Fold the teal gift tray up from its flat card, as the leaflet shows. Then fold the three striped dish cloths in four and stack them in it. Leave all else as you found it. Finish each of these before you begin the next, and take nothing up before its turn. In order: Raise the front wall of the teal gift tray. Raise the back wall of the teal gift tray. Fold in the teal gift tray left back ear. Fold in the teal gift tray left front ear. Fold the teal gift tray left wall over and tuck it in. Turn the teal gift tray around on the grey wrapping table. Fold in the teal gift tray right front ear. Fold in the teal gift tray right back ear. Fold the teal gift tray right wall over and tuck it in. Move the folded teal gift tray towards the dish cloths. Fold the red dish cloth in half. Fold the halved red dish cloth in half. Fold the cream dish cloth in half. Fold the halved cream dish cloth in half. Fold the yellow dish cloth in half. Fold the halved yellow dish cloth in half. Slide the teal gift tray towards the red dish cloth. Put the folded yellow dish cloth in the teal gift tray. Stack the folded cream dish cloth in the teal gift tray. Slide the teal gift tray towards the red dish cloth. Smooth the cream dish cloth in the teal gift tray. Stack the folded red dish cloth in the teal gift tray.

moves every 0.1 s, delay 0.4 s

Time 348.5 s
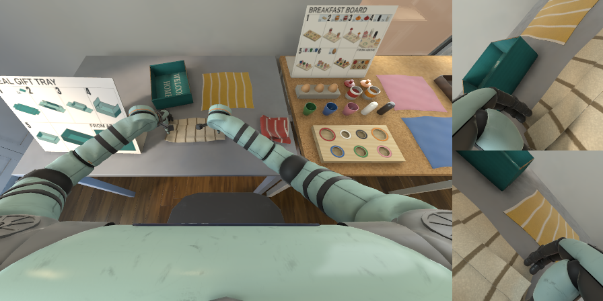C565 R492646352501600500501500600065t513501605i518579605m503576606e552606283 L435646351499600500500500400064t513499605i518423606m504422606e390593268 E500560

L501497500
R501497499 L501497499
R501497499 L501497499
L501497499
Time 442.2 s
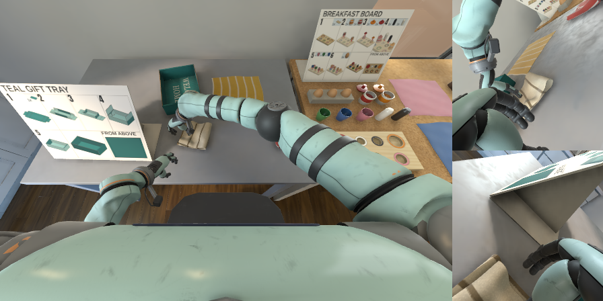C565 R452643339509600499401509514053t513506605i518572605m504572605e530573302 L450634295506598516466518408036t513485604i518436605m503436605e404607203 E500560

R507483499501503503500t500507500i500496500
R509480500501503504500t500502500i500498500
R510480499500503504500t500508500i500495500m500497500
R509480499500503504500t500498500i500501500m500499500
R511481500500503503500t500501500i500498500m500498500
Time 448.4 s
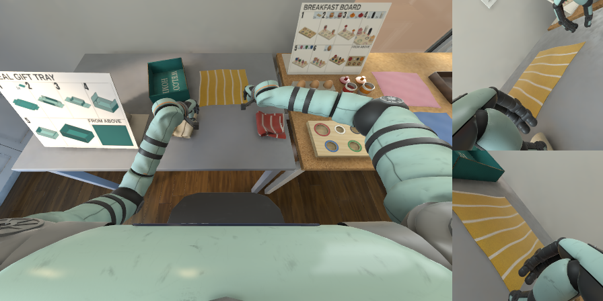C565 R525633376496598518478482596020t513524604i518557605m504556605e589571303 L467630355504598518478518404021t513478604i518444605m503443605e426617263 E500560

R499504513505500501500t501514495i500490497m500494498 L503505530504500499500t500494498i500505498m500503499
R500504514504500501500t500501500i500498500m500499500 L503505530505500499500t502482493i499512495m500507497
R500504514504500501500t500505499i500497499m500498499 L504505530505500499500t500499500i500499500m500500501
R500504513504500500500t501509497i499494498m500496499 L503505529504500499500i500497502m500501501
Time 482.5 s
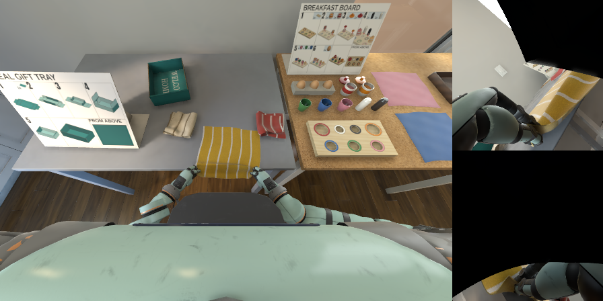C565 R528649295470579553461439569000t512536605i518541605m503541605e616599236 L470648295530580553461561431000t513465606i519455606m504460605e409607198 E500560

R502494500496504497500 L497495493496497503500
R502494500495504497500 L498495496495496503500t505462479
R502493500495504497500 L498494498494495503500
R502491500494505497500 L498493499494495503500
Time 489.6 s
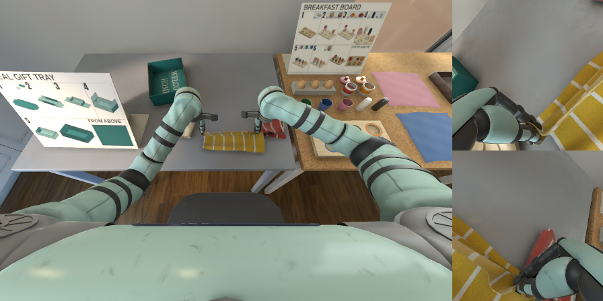C565 R532634335495594467516534593000t511538604i518540605m503542606e595589289 L475635336501594467503467406000t512462605i519454607m504460605e432612275 E500560

R499489481509491499500 L499487482509503500500
R499493479509494499500 L499492480509503500500
R499496476509496500500 L499496477509503500500
R499497474509497501500i497479488 L499498475509503500500
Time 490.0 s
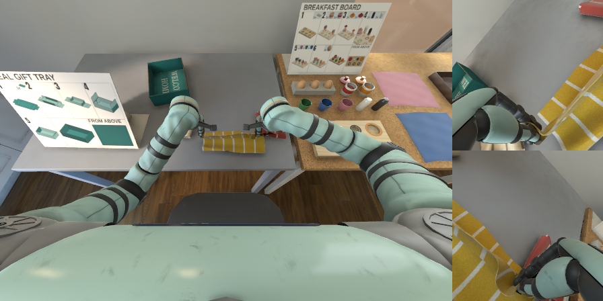C565 R532629328499598480504520598000t510538604i518540605m503542606e599590285 L475629329499598480499480402000t512462605i519455606m504460605e429615269 E500560

R499498473509497501500 L499498475508503499500e479500482
R499498473509497500500 L499498475508503499500e478498483
R499499474509497500500 L498499475509504499500
R499503477510495501500 L498502477510506499500
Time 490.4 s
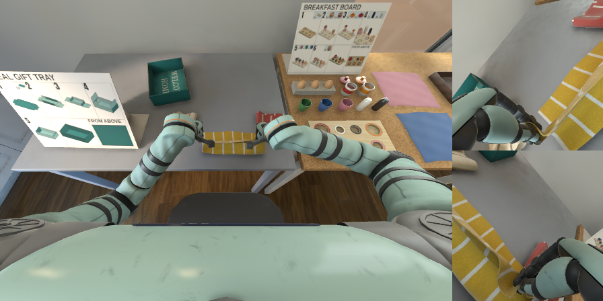C565 R531627317500600495494505600000t510538604i518539604m503542606e605592278 L475627319499600496494496400000t512462605i519455606m504460605e421617259 E500560

R497506478511492502500e512505475 L498506479511507498500
R496506480510491503500e500531436 L498507481510508497500
R499506483509493503500e485547400 L499507482509508498500
R504507483510494502500e483531401 L499507481510508498500
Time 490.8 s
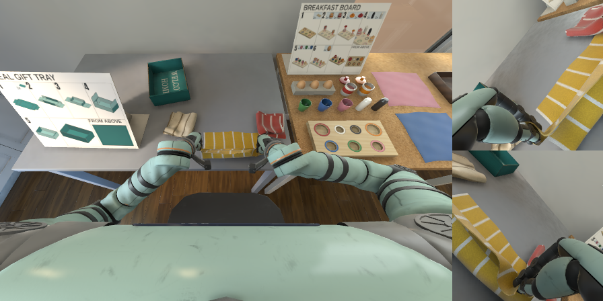C565 R531627308499600508490492599000t510539604i518538604m503542606e607595272 L475627311501600508489508401000t512462605i519455606m504460605e414616253 E500560

R504508481513493501500e497505429 L498507480511508497500
R501507484511493501500e509491462 L498506484509507497500
L500503492
R501501499502499501500 L500501499501501500500
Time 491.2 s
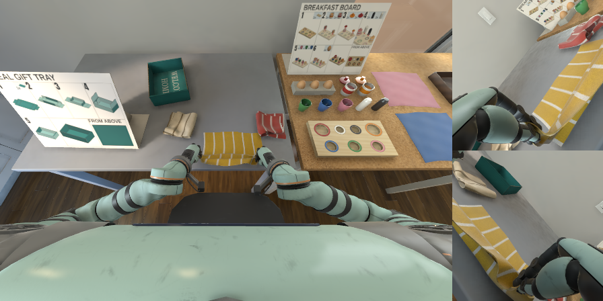C565 R530630300492597523477476594000t510539604i518538604m503542606e604609236 L474630302506597525476526406000t512462605i519456606m504460605e397609245 E500560

hold
hold
L500498499
hold
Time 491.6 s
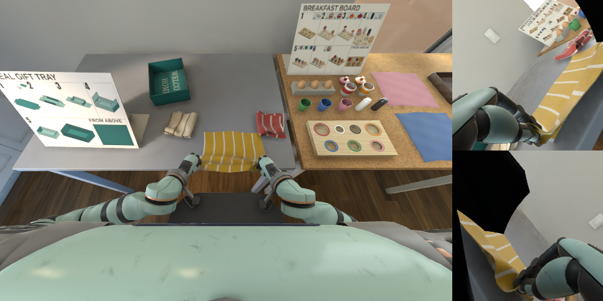C564 R531632296490594533472466590000t510539604i518537604m503542606e607607226 L474632299510594532471534410000t512462605i519456606m504460605e392606242 E500560

hold
L500498499
hold
hold
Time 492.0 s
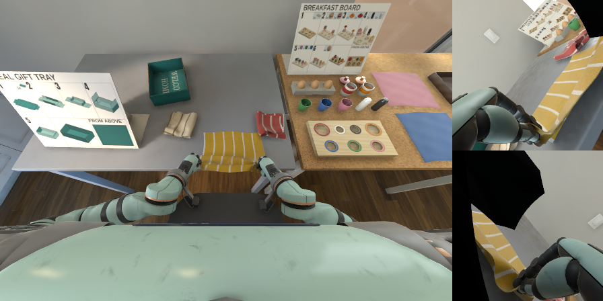C565 R531632296489594533472466590000t510539604i518537604m503542606e607607226 L474632299510594532471534410000t512461605i519456606m504460605e392605242 E500560

R500496505495505498500e483512499 L502497505495497501500
R501494511489509497500e467523501 L503495511490493502500
R501494513487510498500 L502495514488491502500
R500495514487510497500 L503495514487491502500
R500494514487510497500 L503495513487491503500e535518511
R501494513488510497500 L503495513488492503500
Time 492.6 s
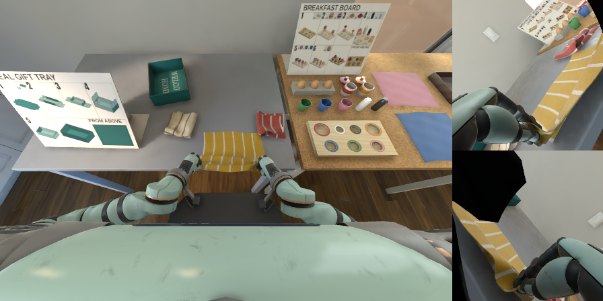C564 R531632297491595530475469591000t510539604i518537604m503542606e604609226 L475632299509595530473531409000t512461605i519456606m504460605e394607243 E500560

R501496514488510498500 L502496514488493502500
R501498516487510500500e460509521 L502498515488494502500
R502499516487510500500e468505526 L501499516488494501500
R502499516487509500500e471502526 L501500516487494501500
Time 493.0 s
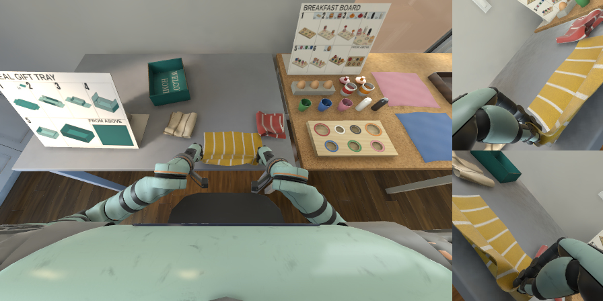C565 R531630302498599511488489599000t510539604i518538604m503543606e587619230 L476630305503599511485511402000t512461605i519456606m504460605e407615247 E500560

R502499516488509500500e470500525 L502500516487495501500e529501517
R502500516488509500500e467498522 L502499515488495501500e520497522
R502503515488507500500e472496521 L501502515489496501500e513495523
R501505514488505501500e482495521 L501505514489496500500e507493523
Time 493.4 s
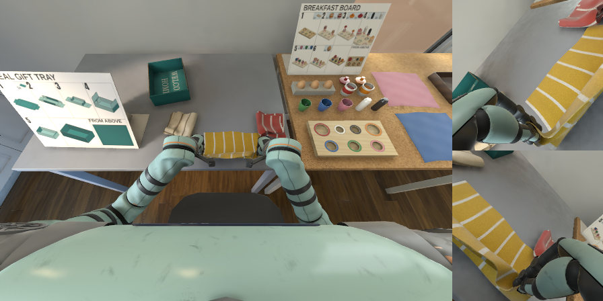C565 R532630310498599489504511599000t510540604i518537604m503543607e566623242 L476630312501599489496489401000t512461605i519456606m504460605e427620253 E500560

R502506514489505501500e488494522 L501506514488496499500e502491524
R502506514489505502500e490493522 L501506514488497499500e499489524
R501507514489505502500e491493522 L501507514489497500500e497488525
R501507514489504502500e494493522 L500507514489497500500e495487525
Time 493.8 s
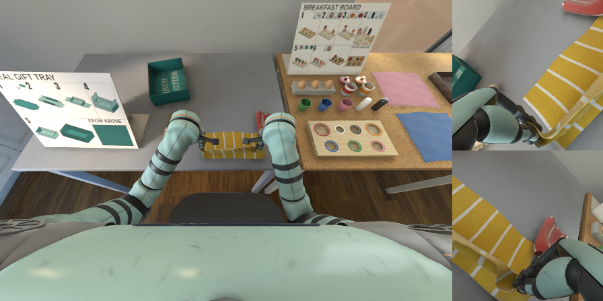C565 R532631315495596472514528595000t510540604i518537604m503543607e556622249 L477631317501596473501473404000t512461605i519456606m504460605e433619260 E500560

R501506511492502502500e499494518 L500506512491498499500e495488520
R500506509495501501500e505495514 L500506509494499499500e496490514
R500506508495500501500e509496514 L500506507495500500500e497492512
R501506507495500501500e511496514 L500506507495500499500e499492512
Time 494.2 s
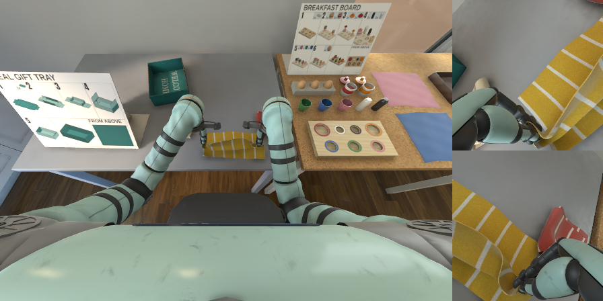C565 R533635322489588454520547586000t510540604i517537604m503543607e550618261 L478635324504588453506453412000t512461605i519456606m504460605e432613274 E500560

R501506508495500501500e512495514 L500506509495500499500
R500507508495500501500e512494514 L499506509495500500500
R500507508495500502500e512494514 L499507508495500500500
R501505507496500502500e510494513 L500506507496500499500
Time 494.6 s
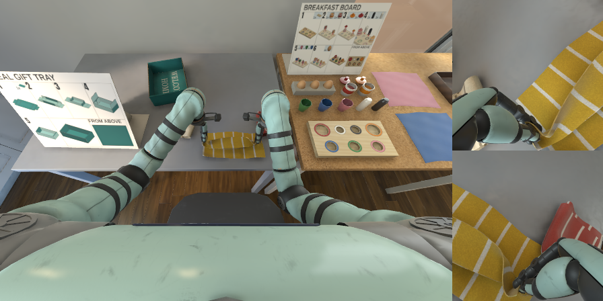C565 R533638326487583446520556581000t510540603i518537604m503543607e551617265 L478638328505583445507445417000t512461605i519456606m504460605e431610278 E500560

R501502504498501501500e506496508 L500503504
L500499500500500500500
L500498498
hold
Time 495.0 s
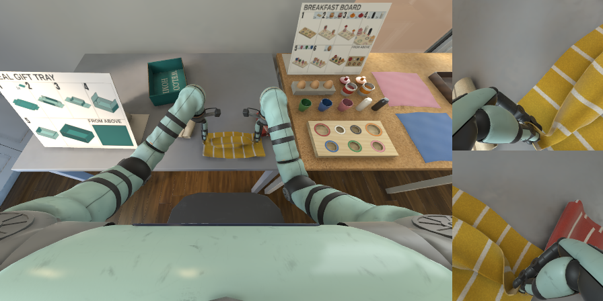C565 R533641330485578439519563575000t510540603i518537604m503543607e556614271 L478641332505578438506437422000t512461605i519456606m504460605e433607282 E500560

hold
R500499499
R500499501 L500499501
R500500504e507496507 L500499504e498494507
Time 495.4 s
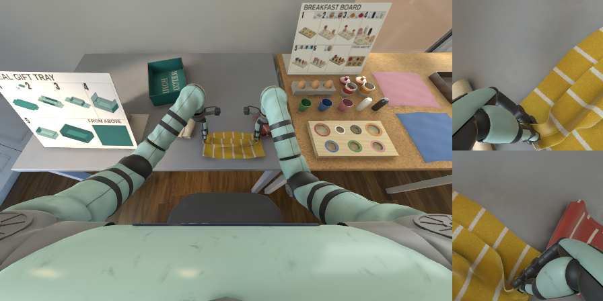C565 R533642331484576438519564574000t510540603i518537604m503543607e557613273 L478643333506577436506436423000t512461605i519456606m504460605e434606283 E500560

R500500506e511494510 L500500506e497492509
R501500507e511494510 L500500507e498492509
R501500506e509494510 L500500507e500493508
R501500506e508494510 L499500506
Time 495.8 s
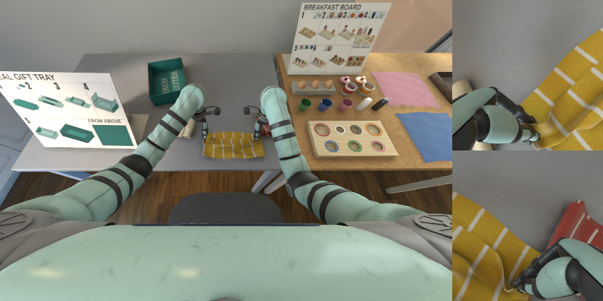C565 R533643332484576438519564574000t510540603i518537604m503543607e558613273 L478643334506577436506436423000t512461605i519456606m504460605e434606283 E500560

R500500506e507494510 L499499506500499500500
R500500506e507493510 L499500506
R500499505e505494508 L500500505
hold
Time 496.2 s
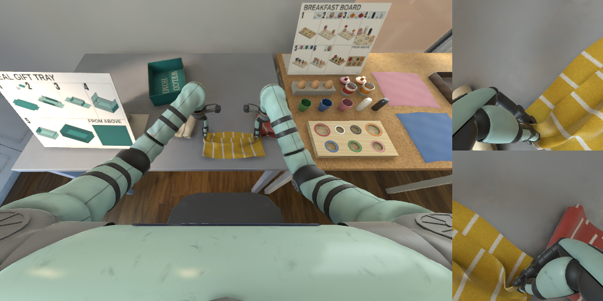C565 R533644335484576437519565574000t510540603i518537604m503543607e563610278 L478644337505577436506436424000t512461605i519456606m504460605e433603287 E500560

hold
hold
hold
hold
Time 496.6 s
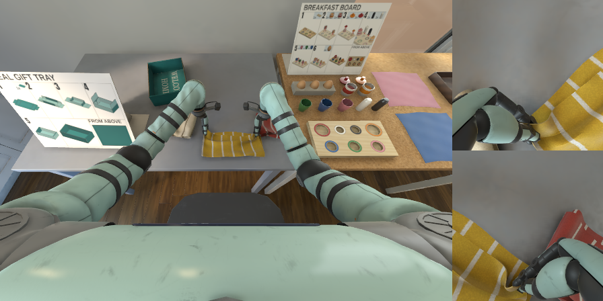C565 R533644338484576437519565574000t510540603i518537604m503543607e565608280 L478644340506577436507436424000t512461605i519456606m504460605e434601289 E500560

R500498498500499500500t507526485i498484490m502488492 L500498498t505470483i496523488m500509494
R499497497501499500500t505510494i499498498m501497496e506498502 L500497497t502487493i498510495m500500498
R499496497501499499500t503491500i500511501m501508499e509498502 L500496496501500500500t501507499i499495499m499491499
R500496497501499499500t503484501i501516501m501511499e508498502 L500496496t501514500i499487500m499486500
R500497497501499500500t505481502i501518502m501510499e507498501 L500497497501500501500t501517500i499488499m499486501
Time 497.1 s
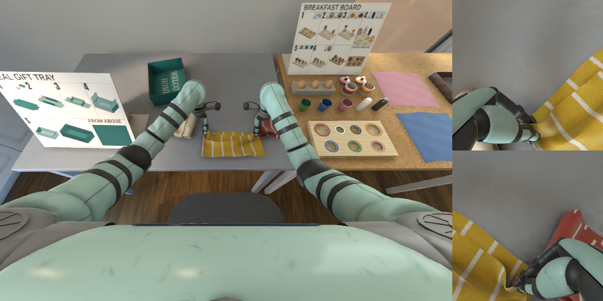C565 R533644338484576438519564574000t510540603i518537604m503543607e565609280 L478644340506577436507436424000t512461605i519456606m504460605e434602289 E500560

R500497497501499500500t505484501i500515500e508497501 L500497497501501501500t500514500i499491499m500491501
R500497497501499500500t501494501i500505501m501502500e508498502 L500497496501501500500t500506500i500498499m500498500
R500496497501498500500t500498500i500501500m500501500e507498502 L500497496502500500500t500503500i500499500m500499500
R499497499502497500500t499496500i500504500m500506500e504498502 L500498498t500506501i500495501m500494500
